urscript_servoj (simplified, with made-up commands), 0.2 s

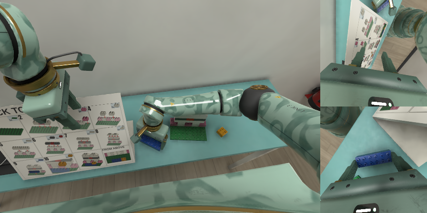R joints 58 16 -93 94 -144 90 88, 330 -6 23, -14 10 -98, 57 82 0, 94. L joints 104 49 -93 135 131 -108 37, 323 171 304, 1 0 -100, -99 -11 -1, 48. Torso joints 397. Base. Head -9 57. Camera 115 -10 621, 53 -8 -84, -15 -99 0
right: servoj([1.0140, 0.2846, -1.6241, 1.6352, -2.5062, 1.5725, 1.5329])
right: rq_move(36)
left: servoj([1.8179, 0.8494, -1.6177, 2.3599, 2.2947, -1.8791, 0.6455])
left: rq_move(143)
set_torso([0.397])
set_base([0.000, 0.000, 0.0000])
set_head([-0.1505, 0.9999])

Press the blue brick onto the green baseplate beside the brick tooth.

right: servoj([1.0279, 0.2904, -1.6233, 1.6594, -2.5024, 1.5893, 1.5364])
right: rq_move(59)
left: servoj([1.8184, 0.8488, -1.6177, 2.3604, 2.2951, -1.8792, 0.6466])
